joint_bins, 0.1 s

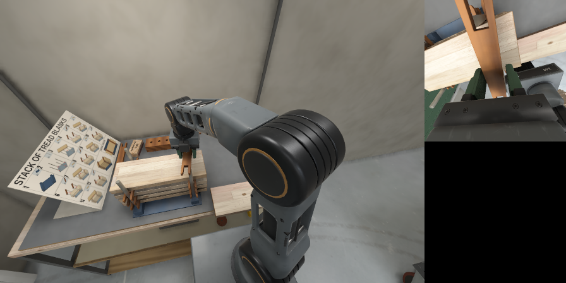R joints -24 7 108 0 65 34, 417 163 269, -1 0 -100, -17 -99 0, 40. Torso joints 497. Base. Head -12 46. Camera 19 150 727, 68 -14 -72, -20 -98 0

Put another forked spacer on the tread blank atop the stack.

128 128 128 128 128 128 1 128 128 128 128 128 128
